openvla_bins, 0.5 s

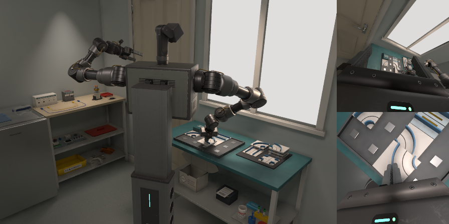R 265 192 1932, -4 63 77, 100 -3 8, 4. L -220 -393 1989, 85 21 49, 52 -15 -84, 110. Base. Camera 1690, 0 -95 -32

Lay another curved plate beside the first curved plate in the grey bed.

122 133 129 129 122 127 0 128 128 128 128 128 128 255 128 128 128
